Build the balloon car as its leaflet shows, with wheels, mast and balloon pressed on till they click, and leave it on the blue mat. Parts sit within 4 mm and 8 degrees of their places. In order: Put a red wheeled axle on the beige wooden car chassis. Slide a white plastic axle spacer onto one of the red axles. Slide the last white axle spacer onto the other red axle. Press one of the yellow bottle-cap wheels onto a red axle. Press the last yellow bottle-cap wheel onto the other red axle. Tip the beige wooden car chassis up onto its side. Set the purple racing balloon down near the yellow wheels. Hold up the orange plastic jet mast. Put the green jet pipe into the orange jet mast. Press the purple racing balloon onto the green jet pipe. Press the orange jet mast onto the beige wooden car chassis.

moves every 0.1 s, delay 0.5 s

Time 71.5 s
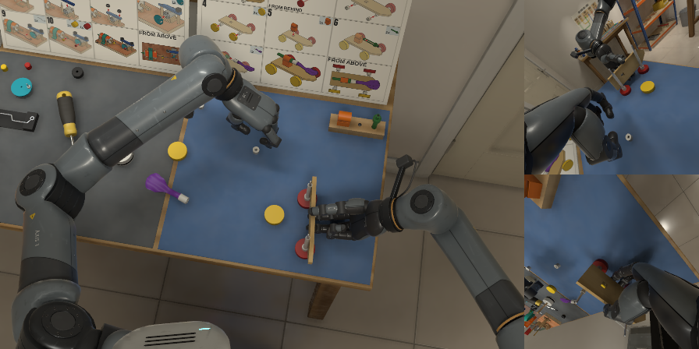C568 R526803350400501504501600499051t516536623i529603623m506603624r487540567e604757265 L497807389503600496406504534013t517474608i526434609m506456575r487460566e410769345

hold
hold
hold
L500504500
L500509500499501500500
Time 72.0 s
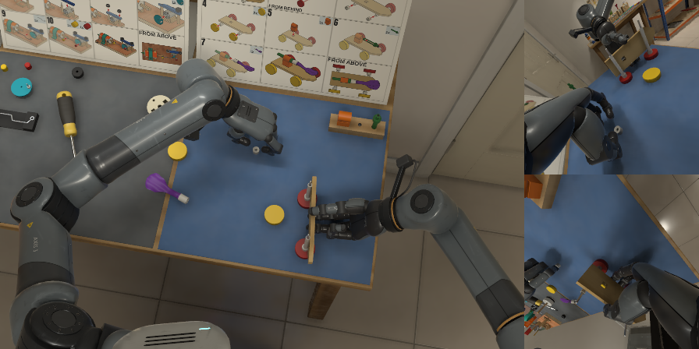C568 R526803350400501504501600499051t516536623i529603623m506603624r487540567e604757265 L497817389504600497402504521013t517474608i526434609m506456575r487460566e406775341

L500511500
L500510500
L500508500
L500506500
hold
hold
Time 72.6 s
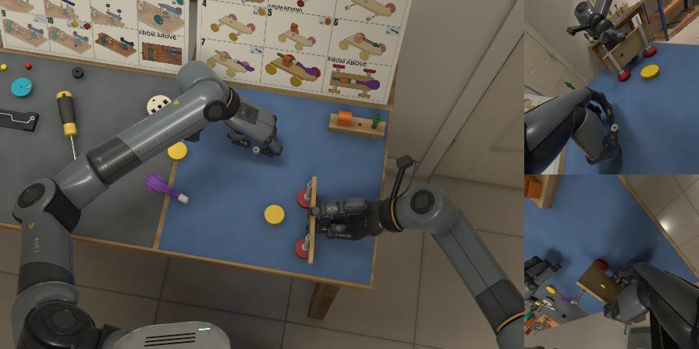C568 R526803349400501504501600499051t516536623i529603623m506603624r487540567e604757265 L497821389504600496403504522013t517474608i526434609m506456575r487460566e407776340

hold
Lt500495500i500505500
hold
L500501500i500505500
Li500505500
L500500500i500505500
Lt500499501i500505500
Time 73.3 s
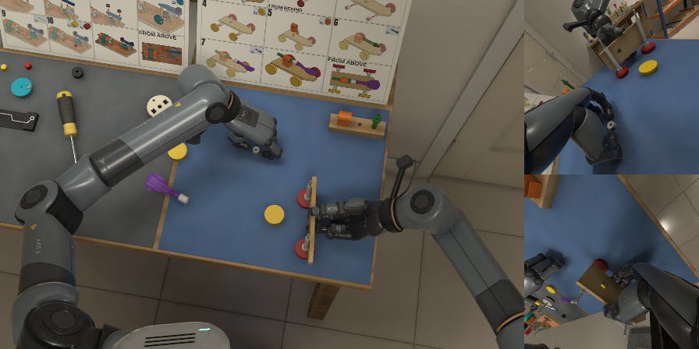C568 R526803349400501504501600499051t516536623i529603623m506603624r487540567e604757265 L497823389504600496403504522012t518474607i526434609m506456575r487460566e407777340

Lt500498501i500505500
Lt500501500i500501499
L500501500t500498499i500502498m500500497r500500498
Lr500500497
Lt500496499i499504499m500500497
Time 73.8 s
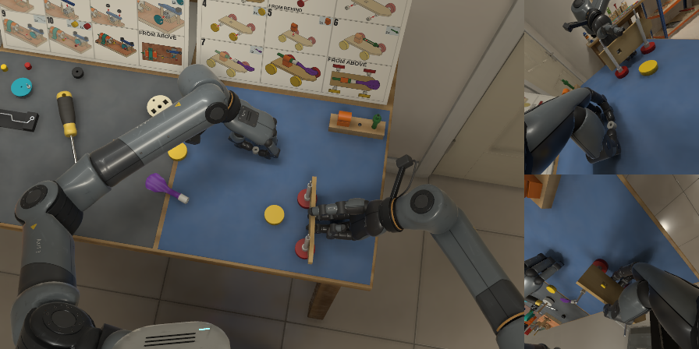C568 R526803349400501504501600499051t516536623i529603623m506603624r487540567e604757265 L497823390503600496403504522004t518469607i525441609m506456575r487460566e407777340

Lm500500497r500500497
Lm500500497r500500497
Lt501496499i500504498m500500497
Lm500500497r500500497
L500497500
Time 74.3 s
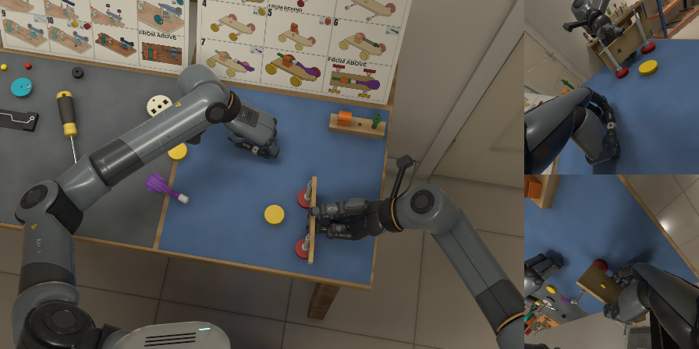C568 R526803349400501504501600499051t516536623i529603623m506603624r487540567e604757265 L497823389504600496403504522003t517469607i525444608m506456573r487460565e407777340

L500493500m500500497r500499498
L500484499500501500500
L501475497500503500500
L504468491500506500500
L508465483500510500500
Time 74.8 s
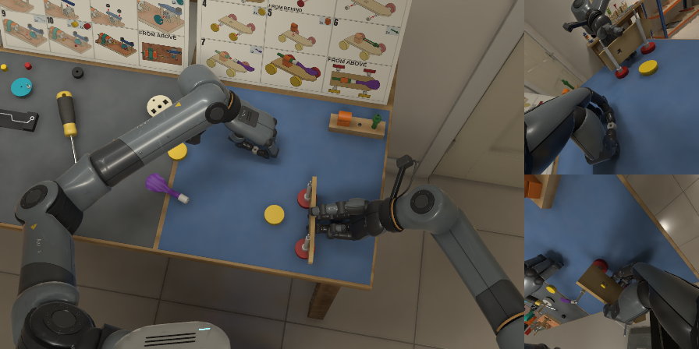C568 R526803349400501504501600499051t516536623i529603623m506603624r487540567e604757265 L497823389504600496403504522002t517468607i525444609m506456568r487460561e407777340

L512466475500514500500
L515470468500516500500
L517476463500517500500
L518481461499517500500
L519485460499517500500
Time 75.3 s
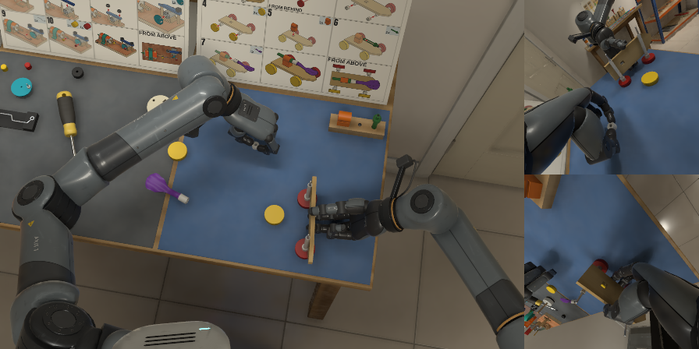C568 R526803350400501504501600499051t516536623i529603623m506603624r487540567e604757265 L498813388504600496404504527002t517468607i525444609m506456565r487459559e407774342

L519487459500518500500
L519489459500518500500
L520489458499517500500
L519490459499515500500
L518492461500513500500e520496503
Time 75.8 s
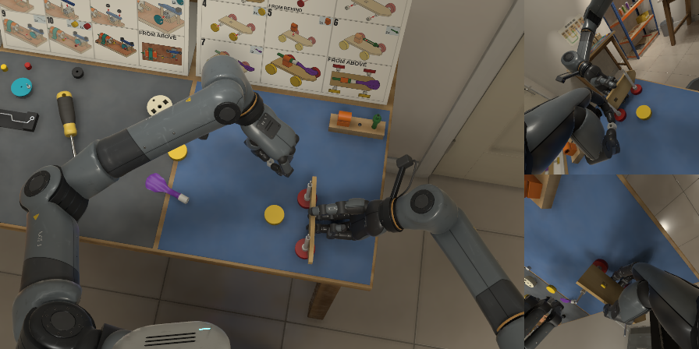C568 R526803349400501504501600499051t516536623i529603623m506603624r487540567e604757265 L506798370503600496416505554002t517468607i525444609m506456565r487459559e412771345

L516496466500510500500
L513500473499507500500
L508505483499504500500
L503508492
L500507498
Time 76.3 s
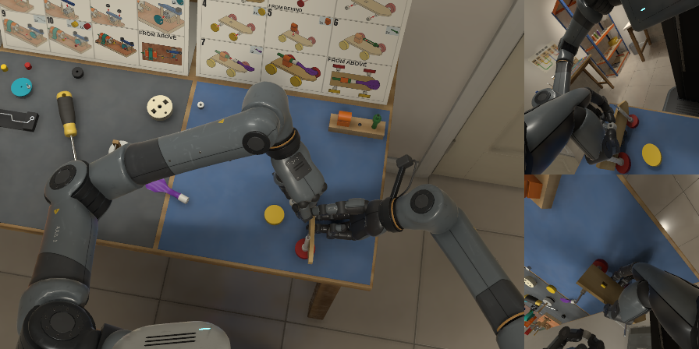C568 R526803349400501504501600499051t516536623i529603623m506603624r487540567e604757265 L516792350501600495435505576002t517468607i525444609m506456565r487459559e423770347

L499504500
hold
hold
hold
L500500500
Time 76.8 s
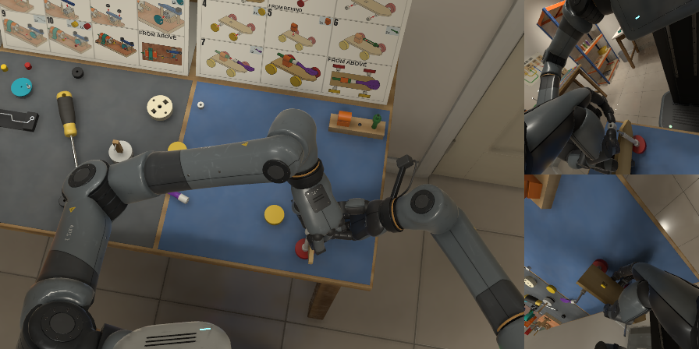C568 R526803349400501504501600499051t516536623i529603623m506603624r487540567e604757265 L523792336500600494447505584002t517468607i525444609m506456565r487459559e429770347

L501502501
L501503501
L501503500499500501500
L500503500
L500503500
L500503500
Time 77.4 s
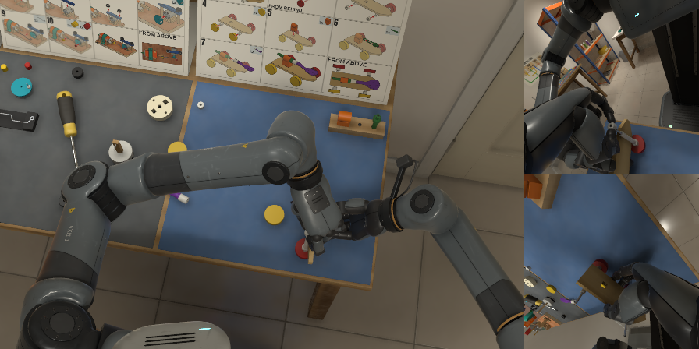C568 R526803349400501504501600499051t516536623i529603623m506603624r487540567e604757265 L523794336500600494446505584002t517468607i525444609m506456565r487459559e428771347

L500503500
L500504500
L500505500
L500504500
L500504500
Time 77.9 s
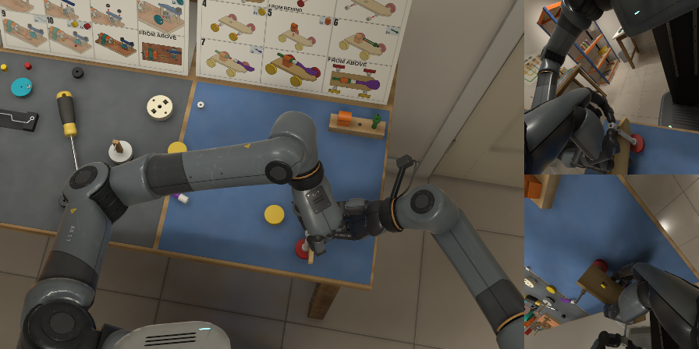C568 R526803349400501504501600499051t516536623i529603623m506603624r487540567e604757265 L523796336499600493446505584002t517468607i525444609m506456565r487459559e429771346

L500505499
L500505499
L500505500
L500505500
L500503500
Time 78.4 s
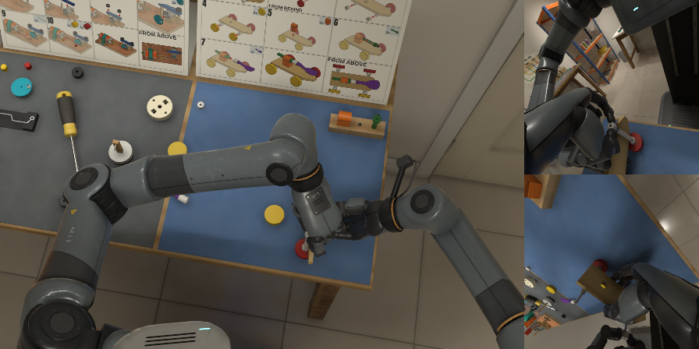C568 R526803349400501504501600499051t516536623i529603623m506603624r487540567e604757265 L523798336499600493446505584002t517468607i525444609m506456565r487459559e429772346

L500501500
hold
hold
Lt501498499i500502499
Lt500499500i500501500
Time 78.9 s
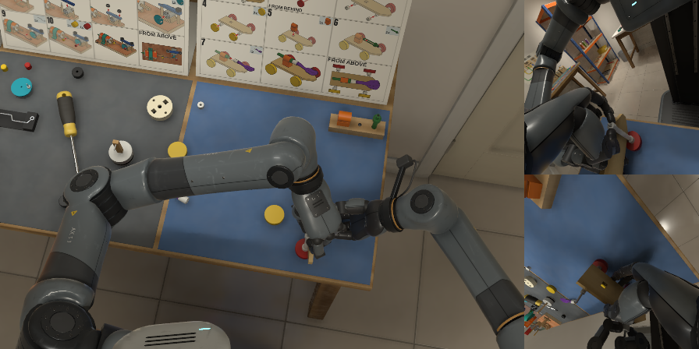C568 R526803349400501504501600499051t516536623i529603623m506603624r487540567e604757265 L523801336499600493446505584002t517468607i525444609m506456565r487459559e429773345

Lt500501500i500499500
Lt500502500i500498500
Lt500503500i500497500
Lt500503500i500497500
Lt500506501i501491500m500500504r500501503
Lt501503500m500500506r500501505
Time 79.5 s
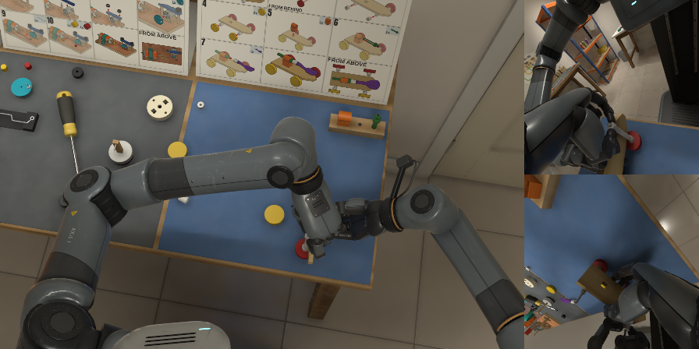C568 R526803349400501504501600499051t516536623i529603623m506603624r487540567e604757265 L523801336499600493446505584002t517469607i525444610m506456565r487459559e429773345

Lt500501500m500500506r500501506
Lt500499500m500500505r500500505
L500497500m500500504
L499491499
L498484501500499500500r500500501
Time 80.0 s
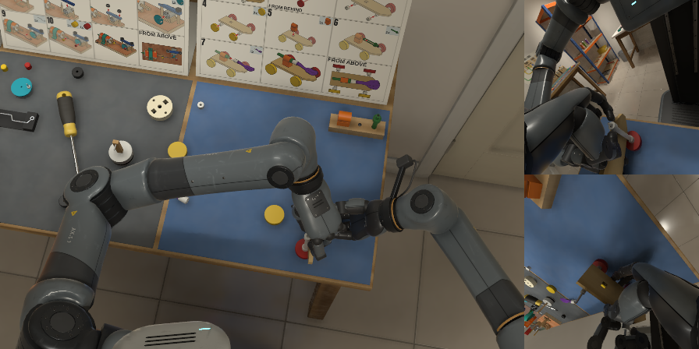C568 R526803349400501504501600499051t516536623i529603623m506603624r487540567e604757265 L523801336499600493446505584011t517474608i525437609m506456567r487459560e429773345

L496476505500496500500
L490476514500491500500
L481482525500486500500
L475491533500482500500
L474498536500479500500
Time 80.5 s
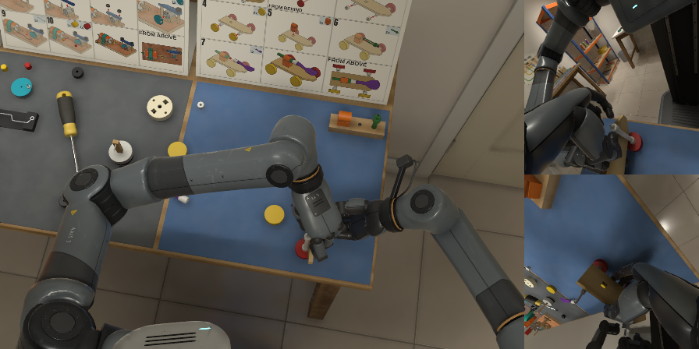C568 R526803350400501504501600499051t516536623i529603623m506603624r487540567e604757265 L523798336500600493446505584013t517474608i526433609m506456575r487460566e429773346

L475502536500477501500
L475504535501476501500
L476505533501476500500
L477506532500475500500
L477506531500474500500
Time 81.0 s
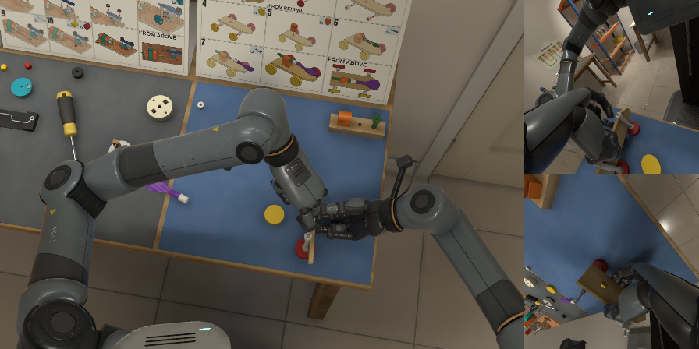C568 R526803349400501504501600499051t516536623i529603623m506603624r487540567e604757265 L514789348501600494428505569013t517474608i526433609m506456575r487460567e420770347

L477506531501474500500e473497489
L478506531501474500500
L478505531501474500500
L478506531500474501500
L478506531500474501500
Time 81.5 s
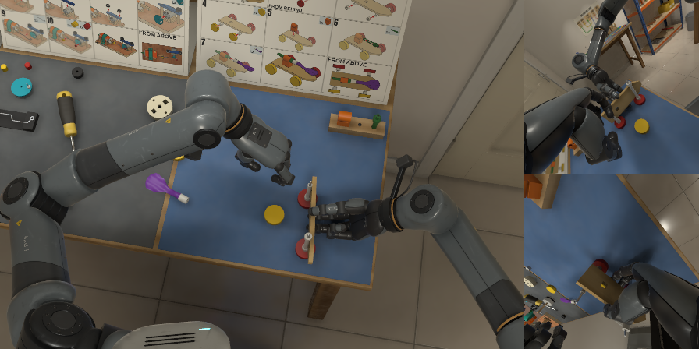C568 R526803349400501504501600499051t516536623i529603623m506603624r487540567e604757265 L501792366503600495404504529013t517474608i526433609m506456575r487460567e403771342

L478506531501474500500
L477506532501474500500
L477507532501475500500
L477508532501475500500
L477511532501476501500
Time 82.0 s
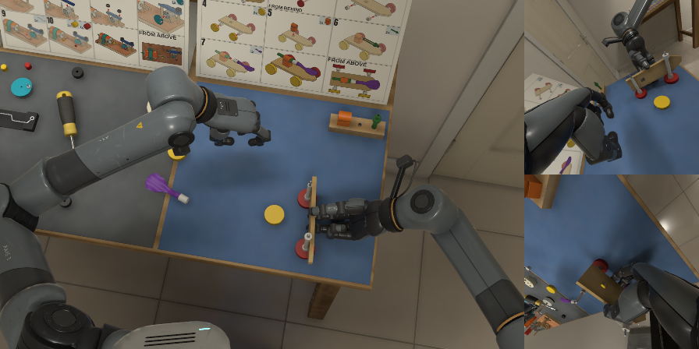C568 R526803349400501504501600499051t516536623i529603623m506603624r487540567e604757265 L490795382504600497401503485013t517474608i526433609m506456575r487460567e391770336

L477515533501477501500
L479521530501479500500
L482526526501481500500
L487528519500485500500
L493528510500489500500
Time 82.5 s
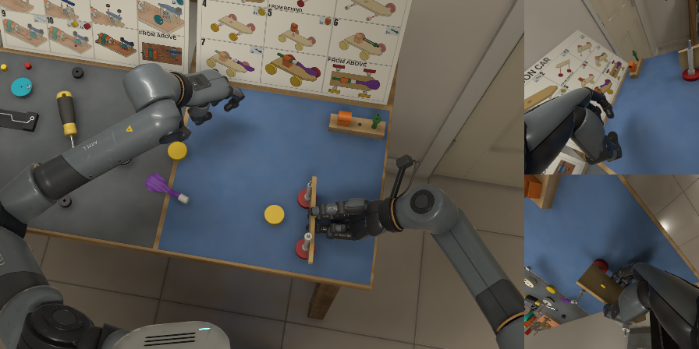C568 R526803349400501504501600499051t516536623i529603623m506603624r487540567e604757265 L476799401504600500423504436013t517474608i526433609m506456575r487460567e386771332

L497524504501493501500
L499517501
L500510500500499500500
hold
hold
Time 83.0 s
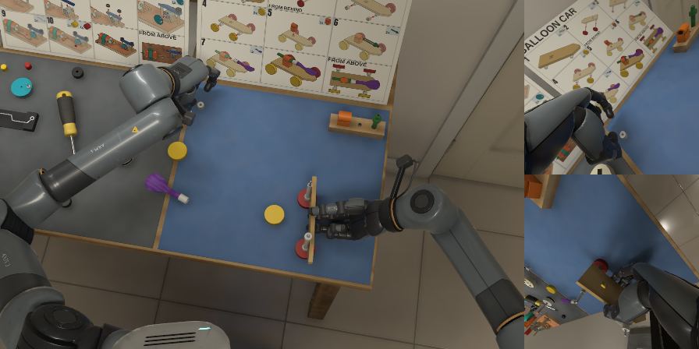C568 R526803350400501504501600499051t516536623i529603623m506603624r487540567e604757265 L466811415504600502449503414013t517474608i526433609m506456575r487460567e388775331

L500500499
hold
L500502500
L500507500501500500500
L500511500
L500510500
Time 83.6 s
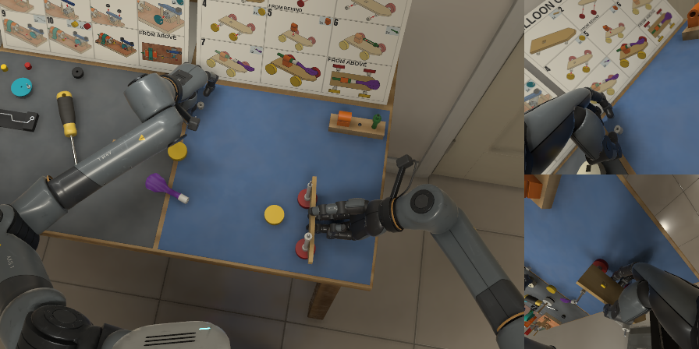C568 R526803350400501504501600499051t516536623i529603623m506603624r487540567e604757265 L466818416503600502453503412013t517474608i526433609m506456575r487460567e389779329

L500508500
L500507500
L500505500
hold
hold
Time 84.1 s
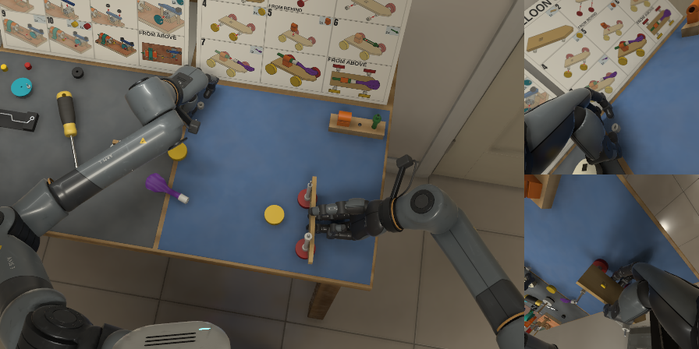C568 R526803349400501504501600499051t516536623i529603623m506603624r487540567e604757265 L466821415503600503453504412013t517474608i526433609m506456575r487460567e389780328

hold
Lt500496500i499506499
hold
hold
Lt500498500i499505500
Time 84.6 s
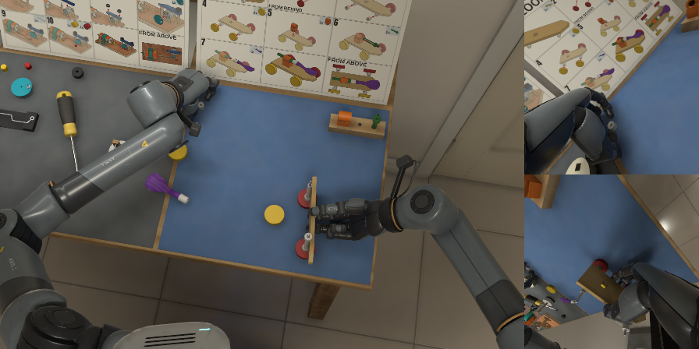C568 R526803349400501504501600499051t516536623i529603623m506603624r487540567e604757265 L466823415503600503453504412013t517474607i526433609m506456575r487460567e390781328

hold
Lt500498500i499505500
Lt500497501i499505500
Li500502500
Lt501500500i500501499
Lt501498498i500503497m500500497r500500497
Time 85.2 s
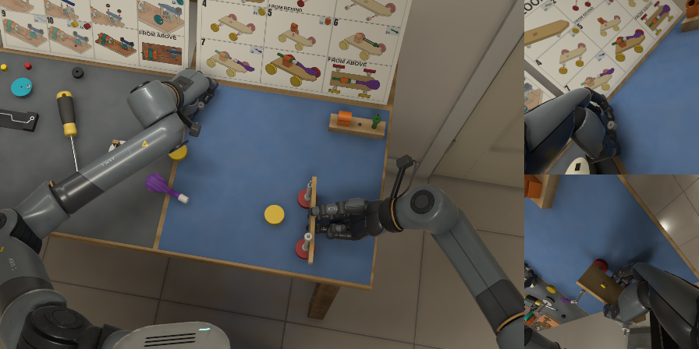C568 R526803349400501504501600499051t516536623i529603623m506603624r487540567e604757265 L466823415503600503453504412006t517470607i525440609m506456575r487460567e390781328

hold
Lt501496499i500504498m500500497r500500497
Lt500496500m500500497r500500497
Lm500500497r500500497
Lm500500497r500500497
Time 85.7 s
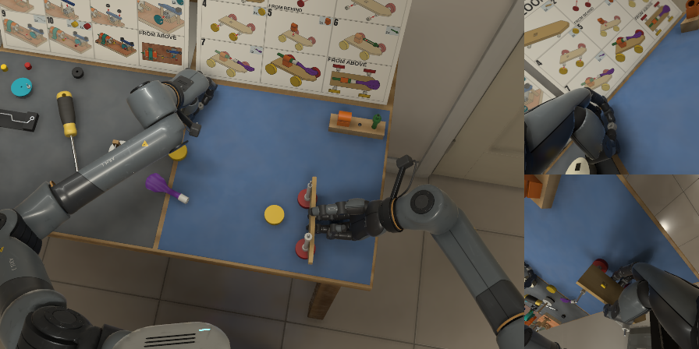C568 R526803349400501504501600499051t516536623i529603623m506603624r487540567e604757265 L466823415503600503453504412003t517469607i525443609m506456575r487460567e390781328

L500498500m500500497r500500497
L500493500
L503486497500501500500m500500497r500499498
L509481491500503500500
L518479484500505500500
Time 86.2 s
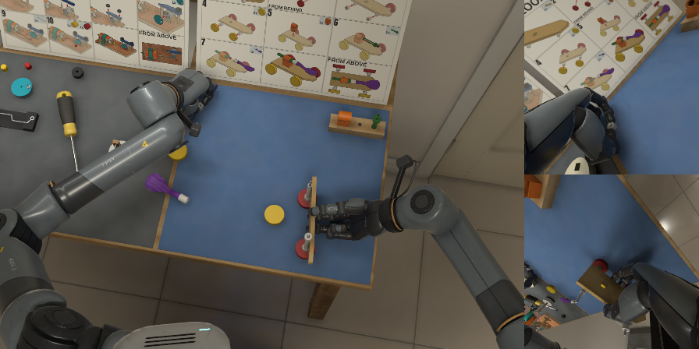C568 R526803349400501504501600499051t516536623i529603623m506603624r487540567e604757265 L466824415503600503453504412002t517468607i525444609m506456569r487460561e390781328

L526479476500508500500
L532480471500511500500
L534482469500513501500
L534483469500514501500
L533483470499515500500
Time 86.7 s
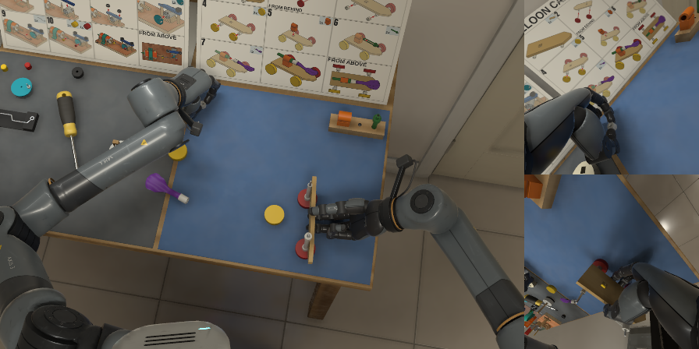C568 R526803349400501504501600499051t516536623i529603623m506603624r487540567e604757265 L468817413503600503451504413002t517468607i525444609m506456565r487459558e389780329

L533483470499516500500
L533483469500516500500
L533484469500516500500
L534483469499516499500
L534483470499515499500
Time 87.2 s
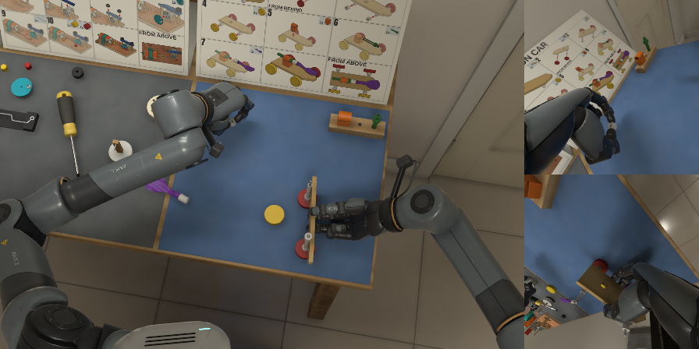C568 R526803349400501504501600499051t516536623i529603623m506603624r487540567e604757265 L484808399503600503435504424002t517468607i525444609m506456565r487459558e392779332

L534484469500514500500
L533485469500513500500
L531486471500511500500
L526491475499508500500
L521497481499506500500
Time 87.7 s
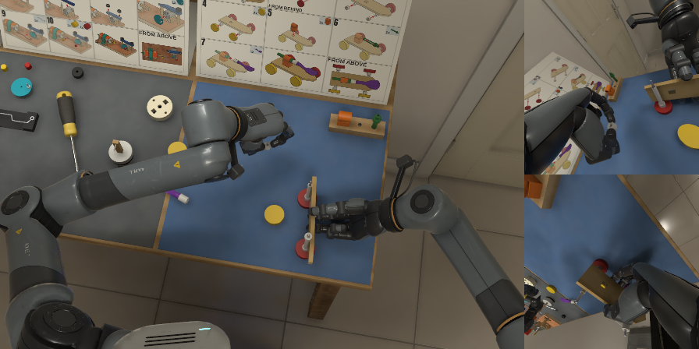C568 R526803349400501504501600499051t516536623i529603623m506603624r487540567e604757265 L505798381504600501414504450002t517468607i525444609m506456565r487459558e400777337

L514503488
L506507494500501499500
L501507499
hold
hold
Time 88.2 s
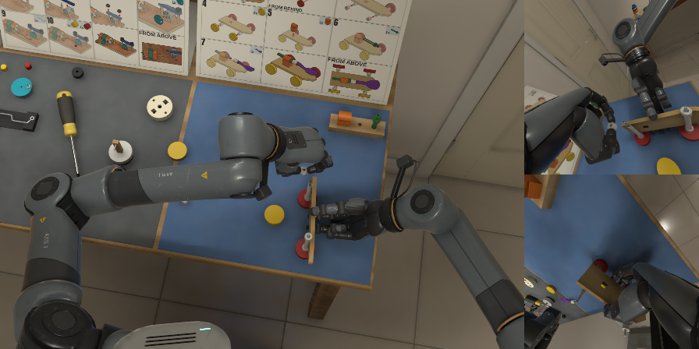C568 R526803349400501504501600499051t516536623i529603623m506603624r487540567e604757265 L520791367504600500406504467002t517468607i525444609m506456565r487459558e412775343

hold
L500501500
L500502500
L500503500
L500504500
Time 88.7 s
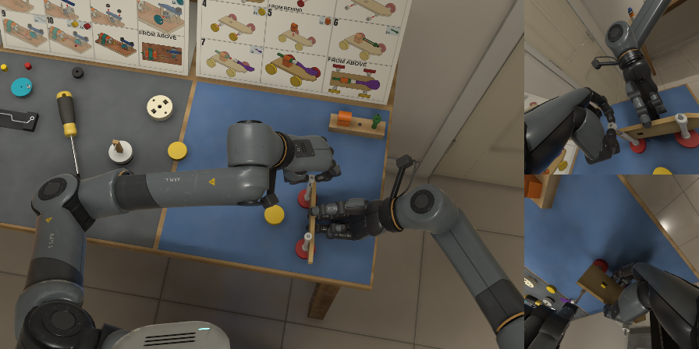C568 R526803349400501504501600499051t516536623i529603623m506603624r487540567e604757265 L524794363504600500405504470002t517468607i525444609m506456565r487459558e414776343

L500504500
L500503500500501500500
L500503500
L500503500
L500503500
L500504500
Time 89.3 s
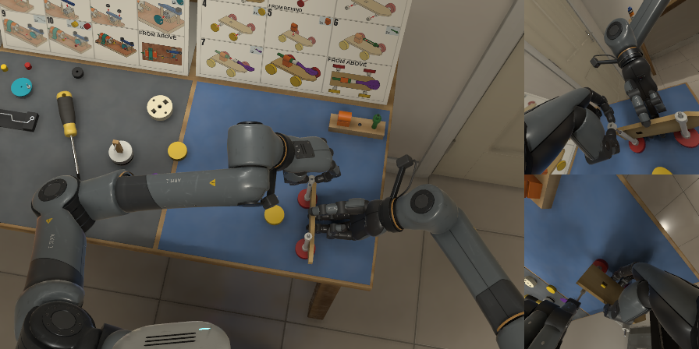C568 R526803349400501504501600499051t516536623i529603623m506603624r487540567e604757265 L524795363504600500405504470002t517468607i525444609m506456565r487459558e414777342

L500505500
L500505500
L500505500
L500505499
L500505499t502496498i500504499m500499500r500499500
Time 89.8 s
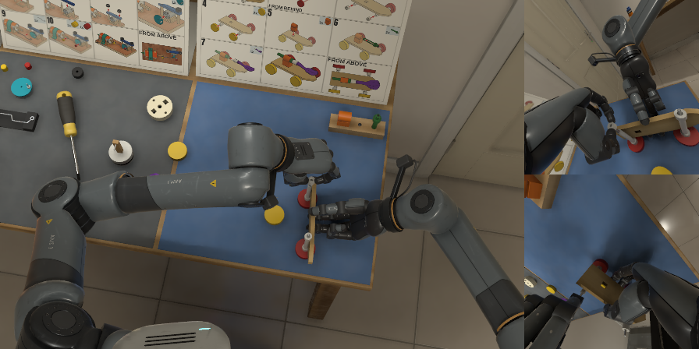C568 R526803349400501504501600499051t516536623i529603623m506603624r487540567e604757265 L524797364504600500404504471002t517468607i525444609m506456565r487459558e414777342

L500504500
L500503500
hold
hold
hold
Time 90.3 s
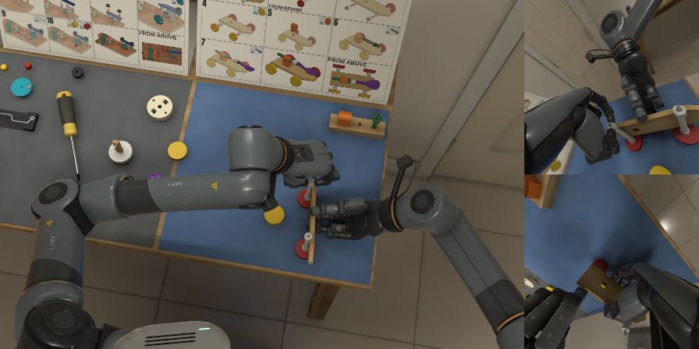C568 R526803349400501504501600499051t516536623i529603623m506603624r487540567e604757265 L524800363504600500404504471002t517468607i525444609m506456565r487459558e414778341

Lt500498499i500502499
Lt499500500i500501500
Lt500501500i500499500
Lt500502500i500498500
Lt501502500i500497500
Lt500503500i500497500
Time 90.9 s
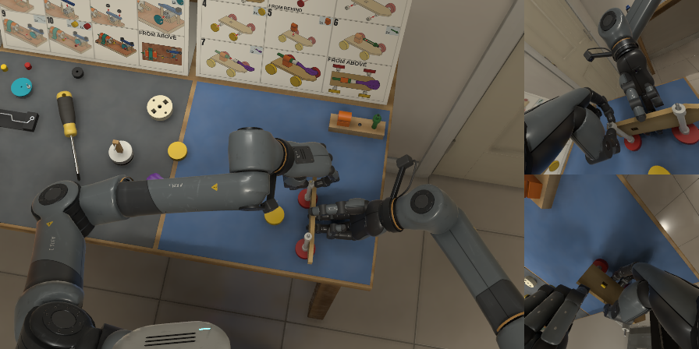C568 R526803349400501504501600499051t516536623i529603623m506603624r487540567e604757265 L524801363504600500404504471002t518468607i525444609m506455565r487458558e414779341

Lt500507501i501491500m500501504r500501503
Lt500504500m500500506r500501505
Lt500501500m500500506r500502506
Lm500500505r500501505
L499497500i500500499m500501504
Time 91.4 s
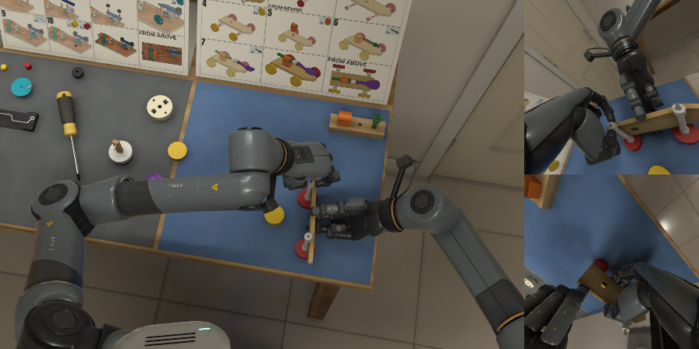C568 R526803349400501504501600499051t516536623i529603623m506603624r487540567e604757265 L524801363504600500404504471005t517470607i525442610m506455565r487458558e414779341

L499492500r500500502
L500486500
L500480500
L500479499
L500483500
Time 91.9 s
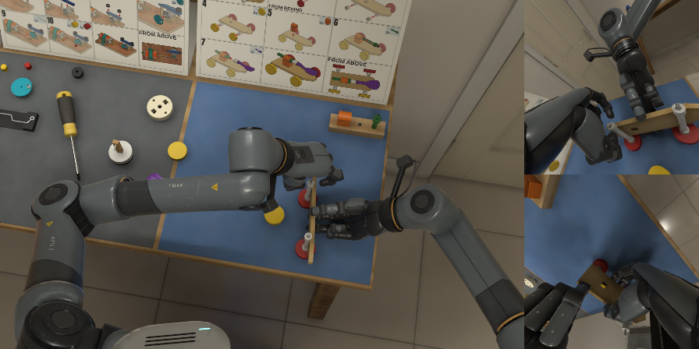C568 R526803349400501504501600499051t516536623i529603623m506603624r487540567e604757265 L524801363504600500404504471014t517475607i526433610m506456572r487460564e414779341

L500491500
L500496500
hold
hold
Li500500501
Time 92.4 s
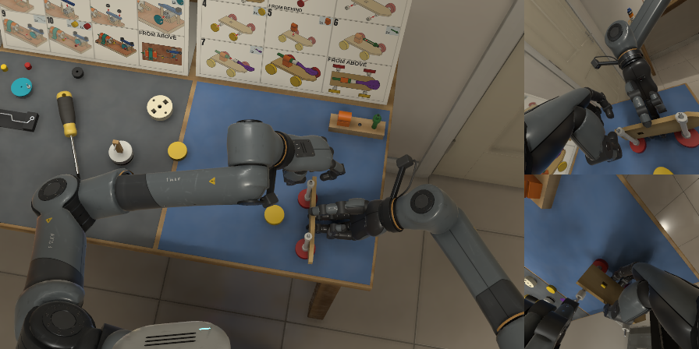C568 R526803349400501504501600499051t516536623i529603623m506603624r487540567e604757265 L524793364505600500405504471013t517474607i526434609m506457574r487460566e415776343

Lt500502504i500496506m500500505
Lt500512512i501484514m500495522
Lt500525516i502470515m500472543
Lt500531511i503470508m500448543
Lt500527503i502478500m500447526
Lm500462507
Lm500482500
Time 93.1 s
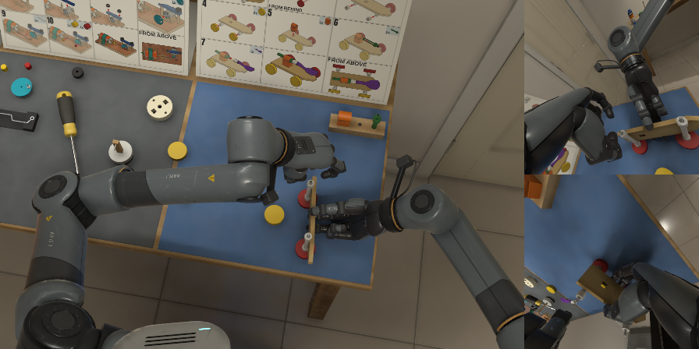C568 R526803349400501504501600499051t516536623i529603623m506603624r487540567e604757265 L524791363504600500404504471014t517475608i526433611m506457576r487460566e415775343

Lm500492499
hold
hold
hold
L500496500500502500500t500495501i500504501m500502500
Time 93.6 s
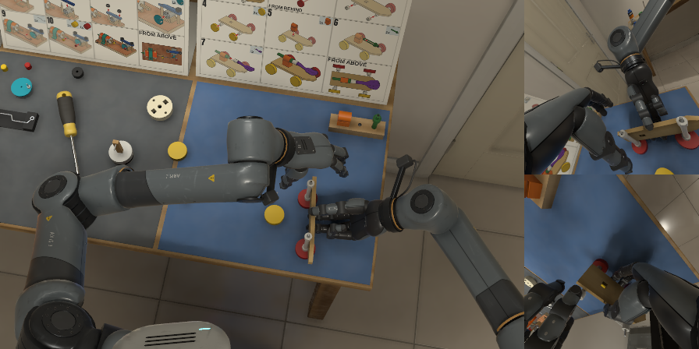C568 R526803349400501504501600499051t516536623i529603623m506603624r487540567e604757265 L524791363504600500404504471096t517511623i529395624m506401625r487460566e415775343

L500491500500504500500t500487502i499510501m500507500
L498485499500508500500t500483501i499515501m500513500
L495481497500513500500t500486500i499512500m500513500
L490478494501518500500t500489500i499511500m500513500
L485479492501523501500t500493500i499511500m500512500
L480486489500526501500t500493500i500505500m500512500
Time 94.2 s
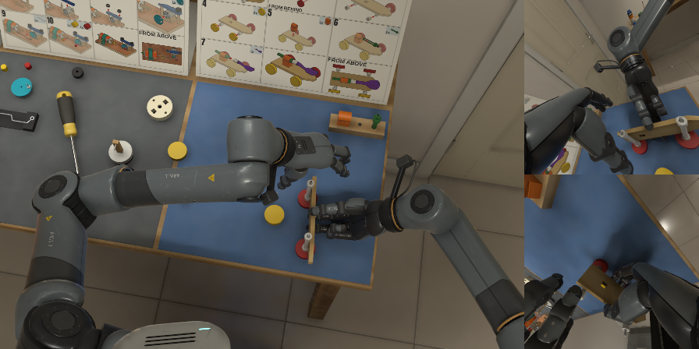C568 R526803349400501504501600499051t516536623i529603623m506603624r487540567e604757265 L524790363504600500404504472096t517512622i529395624m506393624r487460566e415775344

L477494488500528501500i500505500m500505500
L477505488500529500500t500499500i500501500m500499500
L481513490500529500500t500492500i500505500m500502500r500500499
L486520493500529501500t500499500i500501500r500500501
L490525495500529501500t500492500i500504500m500505500r500500499
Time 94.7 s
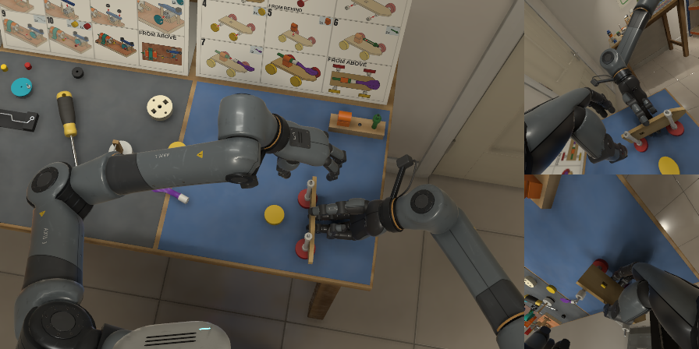C568 R526803349400501504501600499051t516536623i529603623m506603624r487540567e604757265 L520780361504600500400504499061t517491624i527415625m506412624r487460566e414769346

L493527496500529501500t500503500i500499500m500501500r500500501
L495527497500529501500
L496528498500528501500
L497529498500527501500
L498529499501524501500
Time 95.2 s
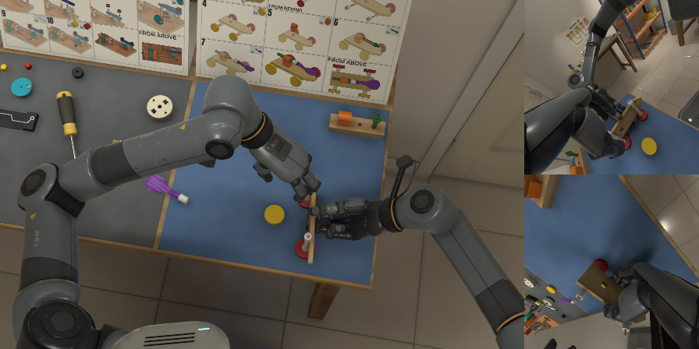C568 R526803349400501504501600499051t516536623i529603623m506603624r487540567e604757265 L509784356503600498414504551047t517484624i526421625m506419624r487460566e411770345

L499527499501521500500
L500524499500516500500
L500521500500511500500
L500516500
L500511500501501500500
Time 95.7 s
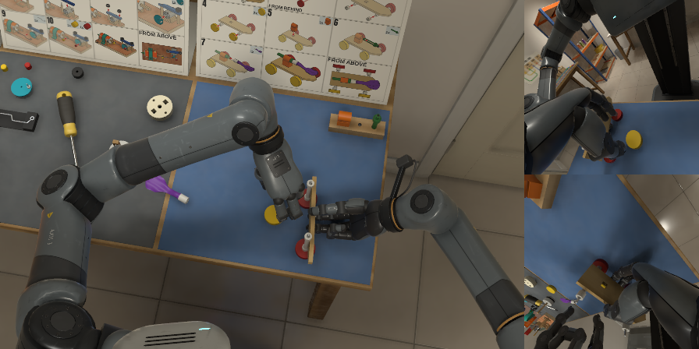C568 R526803349400501504501600499051t516536623i529603623m506603624r487540567e604757265 L506799354501600497452503588050t517486624i527420625m506420624r487460567e419772345

hold
hold
L500500500
hold
L500501500
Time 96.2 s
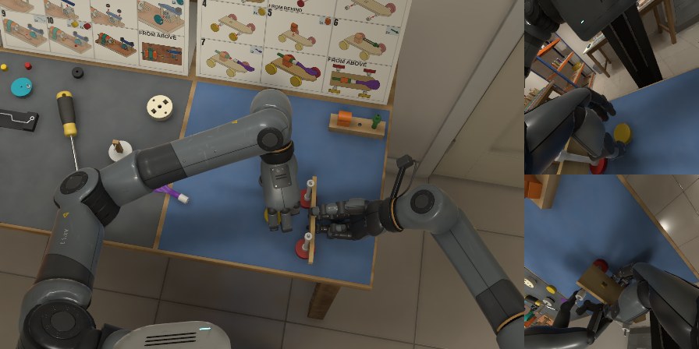C568 R526803350400501504501600499051t516536623i529603623m506603624r487540567e604757265 L506811354500600497477503597050t517486623i527420625m506420624r487460567e424774345

L500505499500501501500
L500510499
L500511500
L500510500
L500508499
L500505499
